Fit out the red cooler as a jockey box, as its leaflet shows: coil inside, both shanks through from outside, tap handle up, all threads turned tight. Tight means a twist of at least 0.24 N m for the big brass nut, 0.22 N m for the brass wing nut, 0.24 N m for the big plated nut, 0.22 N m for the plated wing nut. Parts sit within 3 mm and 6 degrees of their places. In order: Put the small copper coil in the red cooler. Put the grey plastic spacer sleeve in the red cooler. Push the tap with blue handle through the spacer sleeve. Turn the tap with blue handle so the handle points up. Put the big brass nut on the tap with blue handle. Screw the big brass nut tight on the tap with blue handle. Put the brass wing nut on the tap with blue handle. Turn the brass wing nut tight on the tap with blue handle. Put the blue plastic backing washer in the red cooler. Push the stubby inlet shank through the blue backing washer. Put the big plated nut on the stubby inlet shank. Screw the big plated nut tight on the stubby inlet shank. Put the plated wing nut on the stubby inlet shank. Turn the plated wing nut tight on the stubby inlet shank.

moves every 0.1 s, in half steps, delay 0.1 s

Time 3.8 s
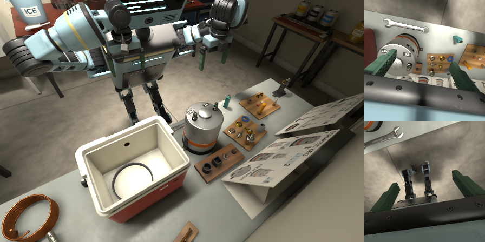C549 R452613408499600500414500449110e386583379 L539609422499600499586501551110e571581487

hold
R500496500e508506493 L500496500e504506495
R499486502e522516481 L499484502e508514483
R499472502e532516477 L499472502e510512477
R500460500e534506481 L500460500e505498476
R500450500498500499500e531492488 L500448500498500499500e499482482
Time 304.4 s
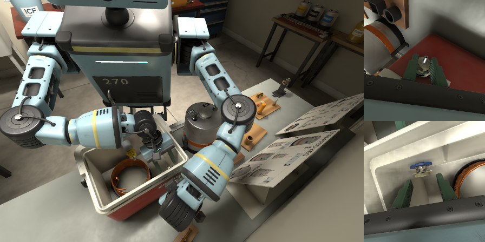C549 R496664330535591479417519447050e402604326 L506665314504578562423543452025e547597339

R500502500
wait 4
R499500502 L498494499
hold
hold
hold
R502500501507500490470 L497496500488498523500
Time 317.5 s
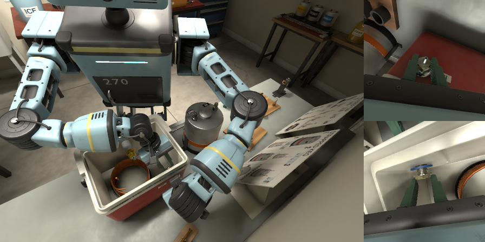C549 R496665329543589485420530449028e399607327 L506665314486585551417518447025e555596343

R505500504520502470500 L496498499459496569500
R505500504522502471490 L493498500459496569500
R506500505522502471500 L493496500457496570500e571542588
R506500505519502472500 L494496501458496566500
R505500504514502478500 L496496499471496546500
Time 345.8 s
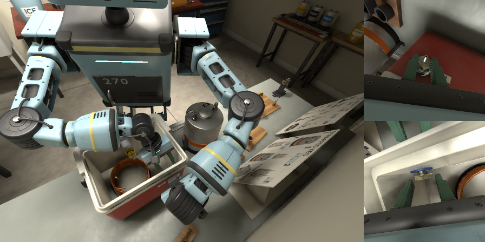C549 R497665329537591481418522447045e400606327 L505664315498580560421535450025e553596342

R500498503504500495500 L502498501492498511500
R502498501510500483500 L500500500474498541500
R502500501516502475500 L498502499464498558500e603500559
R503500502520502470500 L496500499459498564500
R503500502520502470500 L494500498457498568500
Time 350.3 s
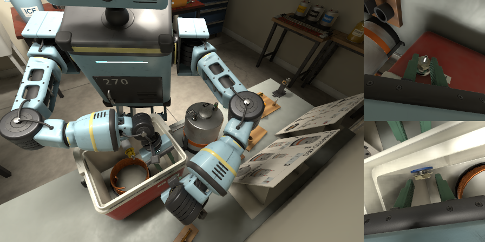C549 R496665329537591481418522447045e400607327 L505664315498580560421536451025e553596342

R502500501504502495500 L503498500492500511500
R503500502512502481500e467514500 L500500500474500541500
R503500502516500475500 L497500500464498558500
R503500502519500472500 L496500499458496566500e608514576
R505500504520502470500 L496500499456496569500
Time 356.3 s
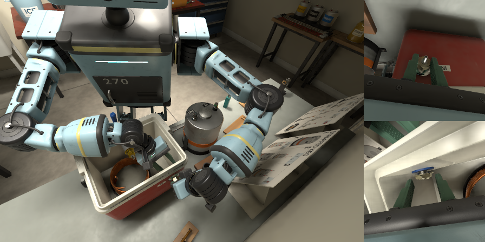C549 R497665329551586489422540451045e392612327 L505664315467586540417494445025e571598354

R497498498481500528500 L506496502543504432500e379486427
R497500500487500520500 L506494502530502450500
R500500500493500510475 L504494501514500475500
R502500501504500495500 L503498500492500511500
R503498502513500482500 L500498500474498541500
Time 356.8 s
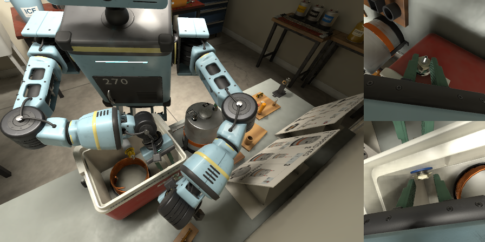C549 R496665329536591479417520447033e402605327 L505664315502579561422540451025e548595340

R503500502518500473500 L498500499464498558500
R503498502520502470500 L497500498458498566500e607514575
R503498502520502470500 L496500499456498569500
R505498504520500470500 L496498499456498569500
R505498504520500470500e457532510 L494498498456496569500
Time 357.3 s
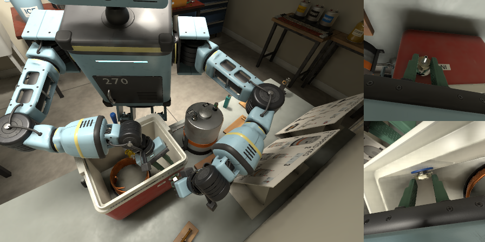C549 R497665329557582494425548454032e390613328 L505664315453583529420474446025e573598356

R505496504519502472500 L494496498458496566500
R505496504513502480500 L494496498471498546500e530530553
R503498502504500491513 L496498499487498520500
R502498501495498504500 L497500500510500487500
R502500501487498518500 L499500502527502460500
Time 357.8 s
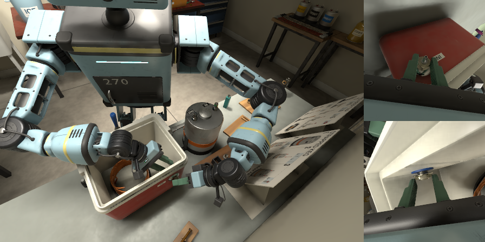C549 R497664329570571501435565461040e382620331 L505664314424564509439434456025e585608373

R498502499482498527500 L500500503539504442500
R496502499481498528500 L500500503545504434500e433452410
R496502499480500530500 L503500502547504430500
R496502499480500530500 L505498504545502429500
R497500498480498530500 L506498502547502428500e385476417
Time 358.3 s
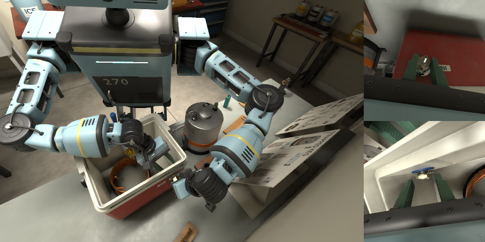C549 R497665329551585489422540451045e392612327 L505664315467586540417494445025e571598354

R497500498481498528500 L506496502543504432500
R498500499487500520500 L504494501530504450500
R500500500493500510475 L504496501514500475500
R500500503504500495500e491500498 L503498500493498510500
R500500503513502482500e466514499 L500500500474498541500
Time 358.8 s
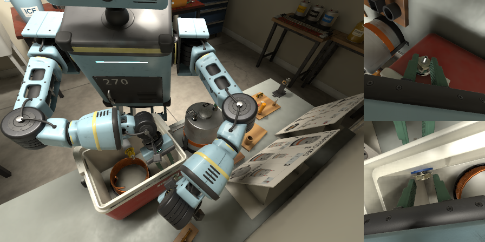C549 R496665329536591479418520447031e402606327 L505664315502579562423540451025e548596339

R503500502518502473500 L498500499463498560500
R503500502519502472500 L498500499458498566500e608512576
R505500504520500470500 L497500498457496568500
R505500504522500471490 L494498498456496569500
R506500505522502471500 L494498498456496569500
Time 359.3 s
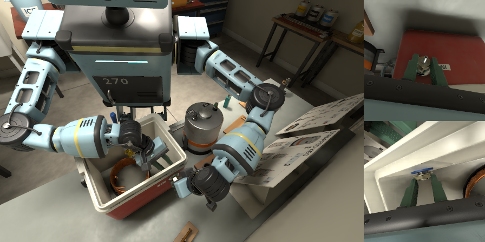C549 R496665329557582493426548454028e390612328 L505664315453583530420474446025e573598356

R506500505519502472500 L494496498457496565500e553544580
R505498504514500478500 L496496499470496547500
R505500504506500489518 L496498499487498520512
R505500504496500505500 L497498500510502487500
R502502501488498519500 L499500502528502459500
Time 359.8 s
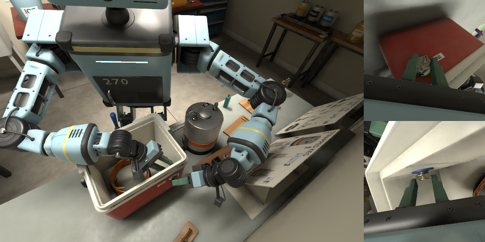C549 R497664329570571501435565461037e382620331 L504664314423564510439433457033e585608373

R498502499484498525500 L504502501539502442500
R497502498481500528500e544458485 L506504502543502432500e435452414
R497502498480500530500 L506502502544504431500
R497500498480498530500 L507498500545504429500
R497502498480498530500 L506500502545504429500e386476415
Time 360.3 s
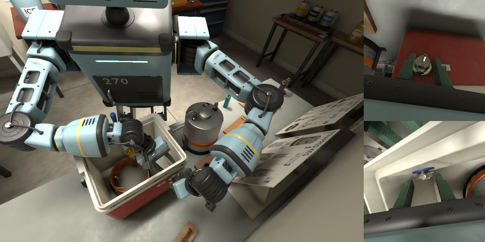C549 R497665329551585489422540451046e392612328 L505664315467586540417494445037e571598354

R498498499481498528500 L506498502543504432500
R497498500487500520500 L504496501529504452500
R500498500492500511500 L502496501515502474500
L502498501507500488500
hold
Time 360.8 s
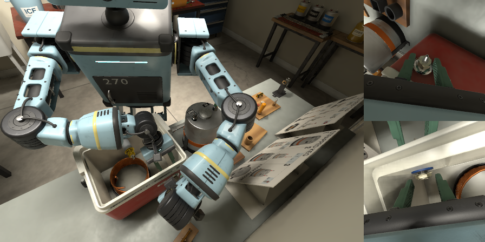C549 R497665329535591479417519447046e402605327 L505663315504578563424543452037e547595339

hold
R500500500507500490475 L499502502485500524475
R500500500514502481500 L496504502470498547500e590492543
R502500501518502473500 L496502502462496561500
R503500502520500470500 L494502501458496566500
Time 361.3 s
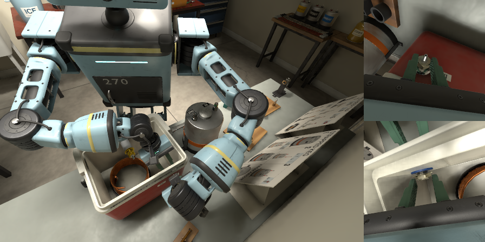C549 R496664329543589484419530449029e399607327 L505664315486585551417519447025e556595343

R505504504520500470500e451534508 L493502500456496569500
R505504504522500471500 L491500498456498569500
R506504505522500471500 L491500498455498571500e570544590
R506502505519502472490 L491498498458496566500e553544582
R505502504513502480500 L491498498470496547500
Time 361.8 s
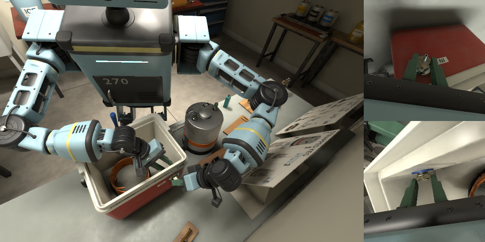C549 R497664329566575499431560458028e385616329 L505664315433573516430447452025e581603366

R505502504506500492517 L491498498486498522500
R503504502498498506500 L492500501508500489500
R502504501488498519500 L494502501527502460500
R498500499484498525500 L498502503539504444500e453456422
R497500500481498528500 L499502504543504435500
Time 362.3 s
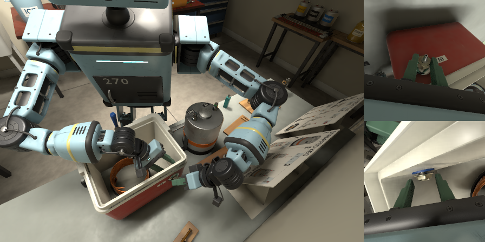C549 R497665329564577497430557457045e384618330 L504664315436575519428451450025e583605369

R496502499480500530500 L502502504545504429500
R498500499480500530500 L502500504547504428500
R497502498480498530500 L504500505547504430500e383476415
R498500499481498528500 L505498504543504435500
R497498500486500519500 L503496502530502453500
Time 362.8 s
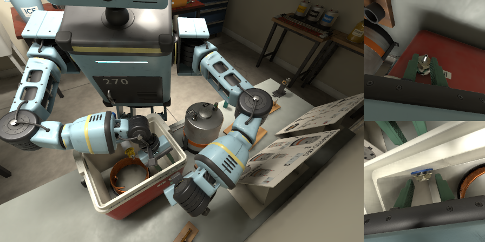C549 R496665328541590483419527448045e397609327 L505664315489583554418524448025e559595345

R499500502493500510475 L503496502514502475500
R502500501504500495500 L502498501492500511500
R502500501513500482500 L500500500474498541500
R502500501518502473500e452524501 L499502502463498560500e605502561
R503500502519502472500 L497500500458498566500
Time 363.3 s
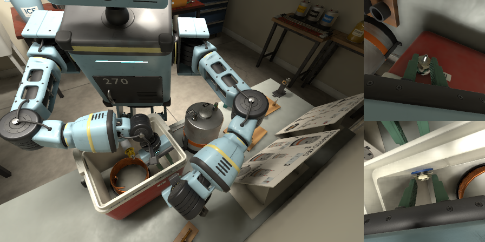C549 R496665329543589484420530448032e398608327 L505664315486585551418519446025e556595343

R503500502522502471500 L496500499456498569500
R503500502522502471500 L493500500456498569500
R505500504520502470500 L491498498456498569500e571544588
R505500504517500470500 L491498498458498566500e553544580
R503500502513500480500 L491498498470498547500e529534554
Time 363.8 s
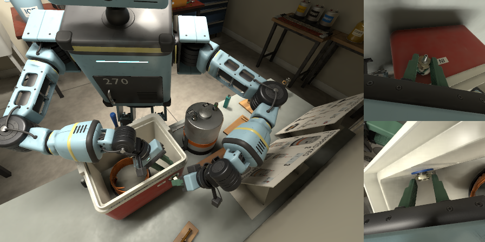C549 R497665329566575498431560459032e385617329 L505664315433573516431447451025e581603366

R503498502506500492513 L493498500486500522500
R503500502495500506500 L493500500508502489500
R500502500487498518500 L496500502527502460500
R497500500484498525500 L498502503539502442500
R496502499481498528500 L498502503545504434500e433454410
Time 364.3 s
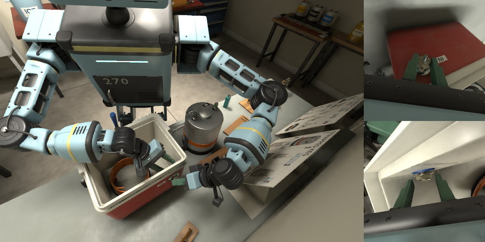C549 R497665329564577497430557457045e384618330 L505664315436575518428451450025e582605369

R497502498480498530500 L500500503546504432500
R497500498480500530500 L502500504544504431500
R497498498480500530500e553456492 L504498505545504429500e386474415
R497500500481498528500 L505496504543504432500
R497500500487498520500 L503496502532504451500
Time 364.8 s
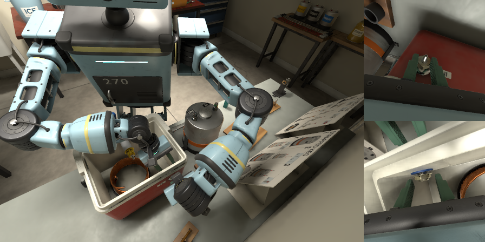C549 R496665328541589483419528448045e397608327 L505664315489583554418524447025e560595345

R500500500493500510475 L503496502514502478500
R502500501504500495500 L502498501492500511500
R503500502513502482500 L500500500474498541500
R502502501516502475500 L497502500464498558500e603502559
R503500502519502472500 L496500499458498566500
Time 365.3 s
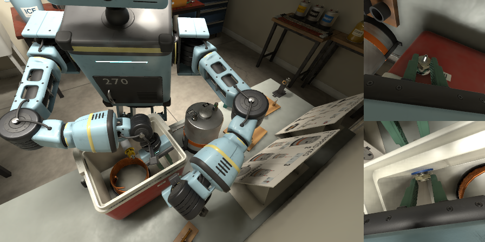C549 R496665329543589484419530449028e399607327 L505664315486585551418518447025e556595343

R503500502522502471500 L496500499457498568500
R505500504523500470500 L493500500456498569500
R505500504521500468500 L491498498456496569500e572542591
R505500504519502472500 L491498498458496566500e553542582
R505500504513502480500 L491498498470498547500
